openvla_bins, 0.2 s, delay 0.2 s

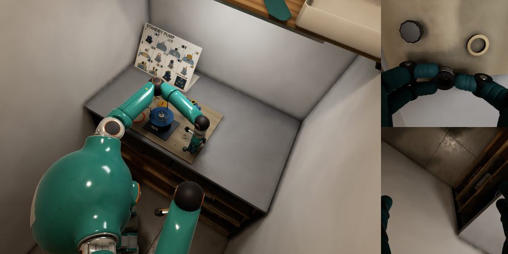R -28 298 752, -11 57 82, -16 -82 55, 126, tips 0 -75 146, 12 74 147, -12 74 147. L 29 115 1276, -10 57 82, 62 -60 50, 16, tips 0 18 129, 12 -14 130, -12 -15 131. Base. Camera 1145, 11 -57 -82

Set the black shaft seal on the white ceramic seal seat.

128 128 128 128 128 128 255 128 128 128 128 128 128 128 128 128 122 118 123 126 136 140 1 128 128 128 128 128 128 128 128 128 128 128 128
